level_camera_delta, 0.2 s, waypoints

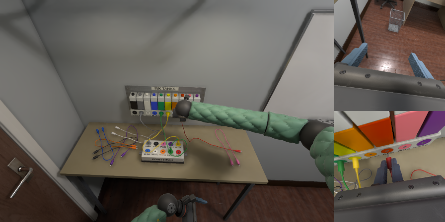R 89 653 709, 3 80 60, 100 0 -5, 12. L 182 860 249, 86 50 -4, -4 0 -100, 99. Base. Camera 1672, 0 65 76, 100 0 0

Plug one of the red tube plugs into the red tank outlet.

R501499514501500500488 L500500500 B500500500
